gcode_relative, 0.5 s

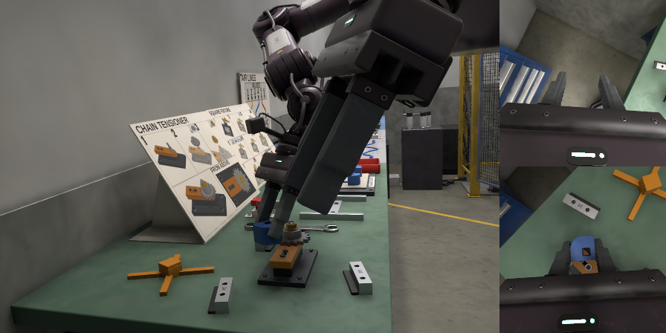R 412 -10 96, 43 24 -87, 47 -88 -2, 33. L 412 351 253, 50 0 -87, 0 -100 0, 48. Base. Camera 468 627 319, -5 -98 -18, -99 7 -8

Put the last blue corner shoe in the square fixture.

T1 G91 G1 X14.2 Y-121.4 Z3.1 A2.2 B3.3 C-20.8 S20.1
